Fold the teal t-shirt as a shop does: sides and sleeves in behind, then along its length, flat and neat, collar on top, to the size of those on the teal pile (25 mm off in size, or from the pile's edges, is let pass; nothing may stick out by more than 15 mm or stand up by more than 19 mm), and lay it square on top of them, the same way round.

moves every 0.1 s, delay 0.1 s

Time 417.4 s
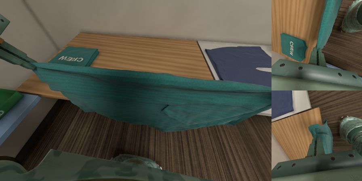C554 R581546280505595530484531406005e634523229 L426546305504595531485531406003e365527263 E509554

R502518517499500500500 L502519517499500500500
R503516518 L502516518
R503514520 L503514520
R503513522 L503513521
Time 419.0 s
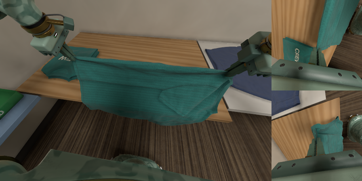C554 R587564314505596529485529406005e631527246 L432564339504595529485530406003e373528280 E509554

hold
hold
B503500500
B506500500
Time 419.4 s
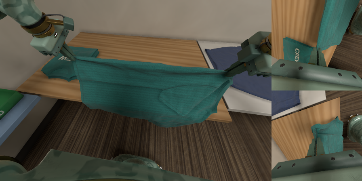C554 R587564314505595529485530406005e631527246 L432564339504595530485530406003e373528280 E509554

B509500500
B512500500
B515500500
B516501500
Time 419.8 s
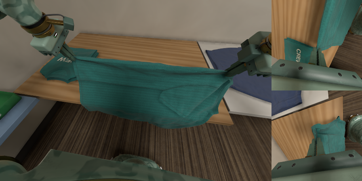C554 R587564314505595529485530406005e631527245 L432564339504595530485530406003e373528279 E509554

B519501500
L499500500 B521501500
B523500500
B524500500
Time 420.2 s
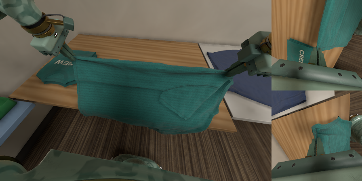C554 R587564314505595529485530406005e631527245 L432564339504595530485530406003e373528279 E509554

L500499499 B526500500
B526501499
B526501499
B526501500
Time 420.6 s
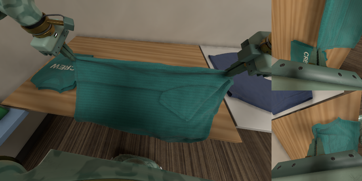C555 R587564314505596529485530406005e630527244 L432564339504595530485530406003e373528278 E509554

B526500500
B525500500
B524501500
B523501500
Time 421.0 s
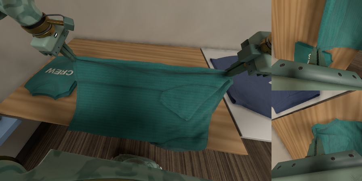C554 R587564314505596529485530406005e630527244 L432564339504595530485530406003e373528279 E509554

B521500500
B519500500
B516500500
B514501500
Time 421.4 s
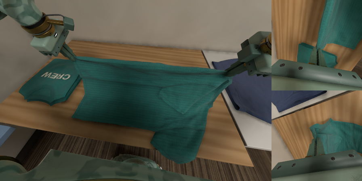C554 R587564314505596529485530406005e630527245 L432564339504595530485530406003e372528279 E509554

B511501500
B508500500
B505500500
hold
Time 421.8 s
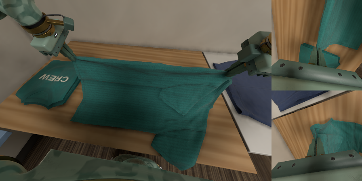C555 R587564314505596529485530406005e631527245 L432564339504595530485530406003e373528279 E509554

hold
hold
hold
hold
hold
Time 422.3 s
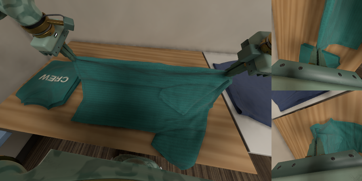C554 R587564314505595529485530406005e631527246 L432564339504595530485530406003e373528280 E509554

hold
R500500500
R500501502 L500501502
R501503504 L501504504
R502506506 L502506507
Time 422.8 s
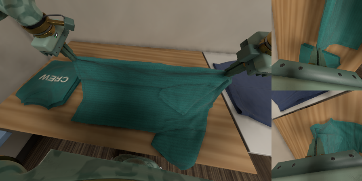C554 R587564315505595529485530406005e631527246 L432564339504595530485530406003e373528280 E509554

R502508508501500500500 L502507509501500500500
R502510511 L502510511
R502511514 L502511513
R503514516 L503513516
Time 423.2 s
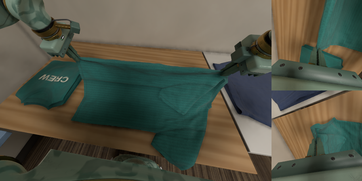C554 R587568319505595530485530406005e630529248 L433568344504595530484530406003e374529282 E509554

R504515518501500500500 L503515518
R504516518 L503516519501500499500
R504516518 L503515519
R503516518 L503516518
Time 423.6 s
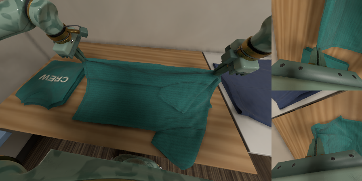C554 R589575327505595530485531406005e629531252 L434575351505595530485531406003e377531286 E509554

R503516518501500500500 L504516518501500500500
R504515519 L503516518
R503515519 L503515518501499500500
R503516518501500500500 L503515518
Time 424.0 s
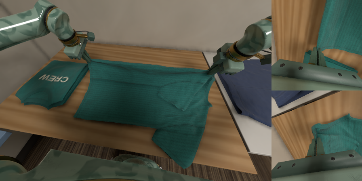C554 R591582335505595531485531406005e626535256 L436582360505595531485532406003e381533291 E509554

R503516518 L503516519501500500500
R503516518 L503516518
R503515518501500499500 L503516518502500500500
R503516518 L503516518
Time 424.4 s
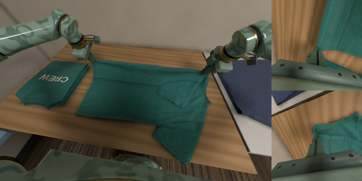C554 R592590343505595532485532406005e624538261 L437590368505595532485532407003e385536296 E509554

R503516518502500500500 L502516518
R503517517 L502516518
R502516517 L503515518501500500500
R502515518 L503515518
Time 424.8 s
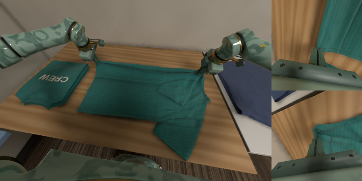C554 R593597351505594533485533407005e620542266 L439597376505594533485533407003e390540300 E509554

R503515519 L502515519
R503515520 L503515519501500499500
R503514519501500499500 L503513520
R503512518 L502512518
